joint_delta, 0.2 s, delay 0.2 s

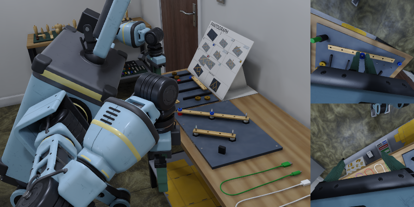R joints 146 81 -82 125 -67 114 -130, 349 -384 231, 0 -1 -100, 0 100 -1, 110. L joints 99 105 -65 133 96 -89 57, 308 459 90, 0 1 -100, -47 88 1, 16. Torso joints 341. Base. Camera 386 -995 744, -6 88 -48, 100 3 -8

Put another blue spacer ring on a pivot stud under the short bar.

R500501500500500499499500 L504295542530477421721484 B500500500
